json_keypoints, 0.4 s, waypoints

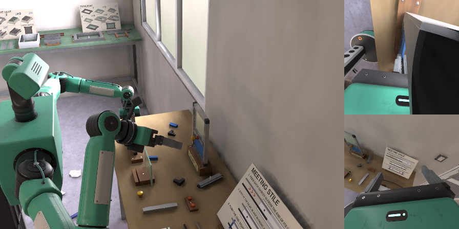R 471 -368 635, 83 17 -54, 41 -84 36, 110. L 494 534 139, 1 -17 -99, 100 0 1, 4. Base. Camera 259 -1249 1253, 22 84 -50, 97 -26 -1
{"right": {"points": [371.8, -388.8, 699.5, 444.6, -313.7, 611.8, 497.6, -422.7, 658.8]}, "left": {"points": [492.5, 554.3, 257.6, 506.0, 534.0, 139.5, 482.0, 534.1, 139.2]}, "base": [0.0, 0.0, 0.000]}

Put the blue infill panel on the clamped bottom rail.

{"right": {"points": [372.1, -389.2, 699.2, 444.9, -314.1, 611.6, 497.9, -423.1, 658.5]}, "left": {"points": [492.9, 554.9, 250.0, 504.9, 533.7, 132.1, 484.8, 533.6, 131.8]}, "base": [-0.1, -0.3, 0.000]}
